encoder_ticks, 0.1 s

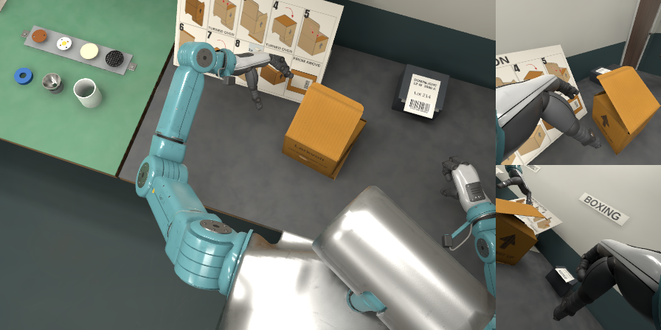R joints -6 36 -10 126 38 -27 -5, 451 -180 980, 56 32 -77, 66 38 64, 34, tips 15 -17 121, 19 31 88, 5 33 87. L joints 33 36 -6 83 82 -80 -5, 510 260 999, -22 -60 -77, -92 39 -4, 96, tips 15 9 124, 21 -103 125, 4 -102 125. Torso joints 369. Base. Camera -48 136 2102, 30 10 -95, 32 -95 0
1975,2453,1936,3481,2481,1744,1992,34,15,-17,121,19,31,88,5,33,87,2425,2458,1977,2994,2986,1137,1990,96,15,9,124,21,-103,125,4,-102,125,369,0,0,2048

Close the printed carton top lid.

1975,2453,1936,3481,2481,1745,1992,34,16,-17,121,19,31,88,5,33,87,2384,2413,1991,2929,3018,1167,1960,96,16,8,125,21,-103,125,4,-102,125,369,0,0,2048
